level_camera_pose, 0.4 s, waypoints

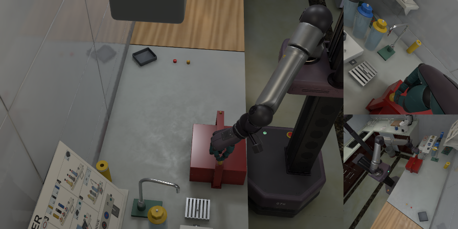R 169 1167 785, 0 100 1, -100 0 -10, 0, tips 15 40 124, 17 52 126, 6 44 74, -10 40 66, -21 39 59. Base. Camera 1363, 0 76 65, 100 0 0
R542792446500600501400500490000t500500500i500500500m500500500r500500500l500500500 B500500500

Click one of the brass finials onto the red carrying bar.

R542794446t501512496i502487495m500500495r500500495l501501496
